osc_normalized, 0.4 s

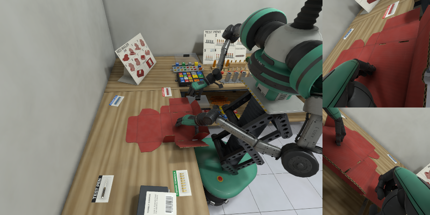R 317 -199 41, 31 7 -95, 93 17 32, 8, tips 16 19 107, 20 39 85, 6 44 74, -10 40 67, -21 39 59. L 387 43 16, 3 -2 -100, -71 70 -4, 96, tips 15 11 122, 21 -105 124, 5 -102 126, -13 -107 122, -28 -103 103. Base. Camera 565 583 713, -3 -72 -69, -100 5 -1

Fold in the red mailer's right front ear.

[-0.002, 0.103, -0.017, 0.000, 0.000, 0.000, 0.90, 0.000, 0.000, 0.000, -0.004, -0.024, -0.026, 0.000, 0.000, 0.000, 0.000, 0.000, 0.000, 0.000, 0.000, 0.000, 0.001, 0.000, 0.004, 0.000, 0.000, 0.000, -0.78, 0.007, 0.001, 0.000, 0.000, 0.000, 0.000, 0.000, -0.027, -0.002, 0.000, 0.000, 0.000, 0.000, 0.000, 0.000, 0.000, 0.000, 0.000]
